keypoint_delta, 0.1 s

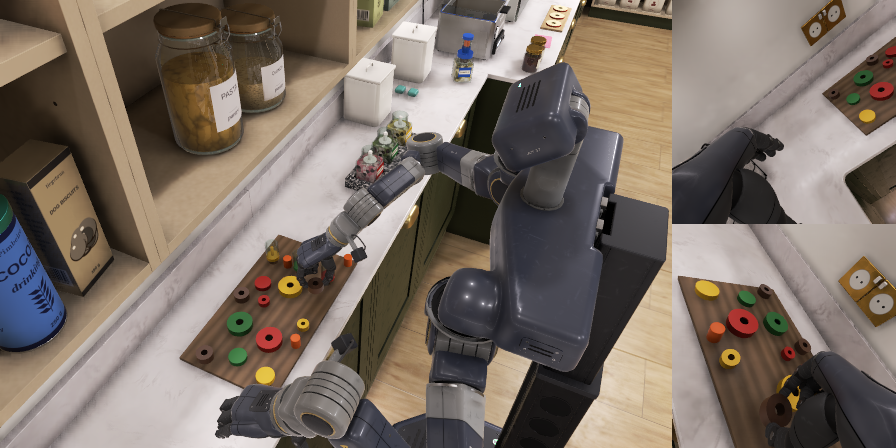R -51 981 849, 0 100 0, -99 0 -16, 18, tips 15 23 124, 16 69 125, 7 44 67, -10 41 60, -21 40 54. L -102 788 386, 0 100 0, 90 0 -44, 96, tips 15 12 123, 21 -106 124, 4 -106 125, -13 -107 122, -28 -104 102. Base. Camera 1047, 0 68 73, 100 0 0

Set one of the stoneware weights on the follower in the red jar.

R505462515485500497514500502t501512497i501488497m500500498r500501497l500501498 L500500500 B500500500
